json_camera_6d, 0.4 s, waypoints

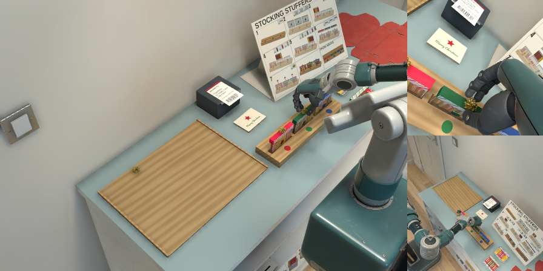R 332 -87 1513, 1 69 73, -72 -50 49, 19, tips 15 28 125, 25 61 126, 6 62 125, -10 41 56, -22 42 51. Base. Camera 1149, -2 -69 -73
{"arm": {"position": [0.332, -0.087, 1.513], "rotation": [-0.699, 0.527, -0.484, -0.715, -0.503, 0.485], "gripper": 0.019, "thumb": [0.015, 0.028, 0.125], "index": [0.025, 0.061, 0.126], "middle": [0.006, 0.062, 0.125], "ring": [-0.010, 0.041, 0.056], "little": [-0.022, 0.042, 0.051]}, "base": [0.000, 0.000, 0.000]}

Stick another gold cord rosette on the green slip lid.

{"arm": {"position": [0.332, -0.086, 1.515], "rotation": [-0.699, 0.526, -0.485, -0.715, -0.502, 0.486], "gripper": 0.033, "thumb": [0.015, 0.022, 0.124], "index": [0.025, 0.071, 0.126], "middle": [0.006, 0.071, 0.125], "ring": [-0.010, 0.040, 0.060], "little": [-0.021, 0.040, 0.054]}, "base": [0.000, 0.000, 0.000]}
